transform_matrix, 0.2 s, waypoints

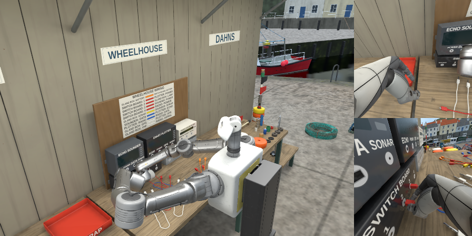R 766 10 47, 67 -4 -74, -5 -100 0, 1, tips 17 39 133, 17 63 134, 7 48 68, -11 46 60. L 495 349 251, 18 -39 -90, -91 -42 0, 18, tips 15 -27 134, 16 -76 136, 7 -47 80, -11 -43 71. Base. Camera -461 998 1168, 62 -69 -38, -75 -66 -3
right matrix: 0.737 -0.053 0.673 0.766 -0.038 -0.999 -0.038 0.010 0.674 0.003 -0.738 0.047; gripper: 0.001; thumb: 0.017 0.039 0.133; index: 0.017 0.063 0.134; middle: 0.007 0.048 0.068; ring: -0.011 0.046 0.060
left matrix: 0.378 -0.909 0.176 0.495 -0.822 -0.417 -0.388 0.349 0.426 0.002 -0.904 0.251; gripper: 0.018; thumb: 0.015 -0.027 0.134; index: 0.016 -0.076 0.136; middle: 0.007 -0.047 0.080; ring: -0.011 -0.043 0.071
base: 0.000 0.000 0.000

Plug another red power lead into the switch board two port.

right matrix: 0.736 -0.052 0.675 0.774 -0.036 -0.999 -0.037 0.009 0.676 0.003 -0.737 0.045; gripper: 0.000; thumb: 0.020 0.073 0.116; index: 0.025 0.025 0.113
left matrix: 0.373 -0.912 0.169 0.495 -0.826 -0.409 -0.387 0.350 0.422 0.004 -0.906 0.251; gripper: 0.019; thumb: 0.015 -0.028 0.134; index: 0.016 -0.076 0.135
base: 0.001 0.000 0.000
